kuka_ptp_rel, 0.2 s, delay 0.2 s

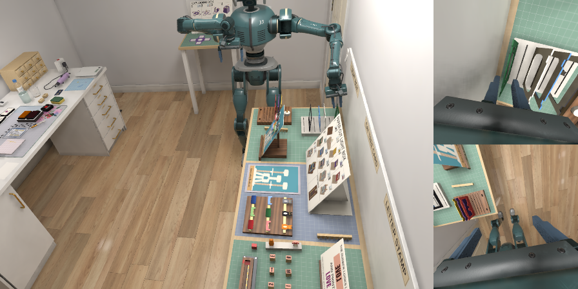R joints 117 30 -94 102 -65 95 -108, 407 -88 407, 0 0 -100, 0 -100 0, 110. L joints 93 58 -115 66 91 -72 10, 514 506 153, -1 17 -98, 0 -98 -17, 26. Torso joints 478. Base. Camera 2141 245 1283, -73 -22 -65, -17 98 -13

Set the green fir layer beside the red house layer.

R: PTP_REL {A1 0.04, A2 0.08, A3 0.03, A4 0.14, A5 0.02, A6 -0.01, A7 0.07}
L: PTP_REL {A1 -1.98, A2 -0.79, A3 0.22, A4 -1.12, A5 -0.01, A6 1.61, A7 0.04}
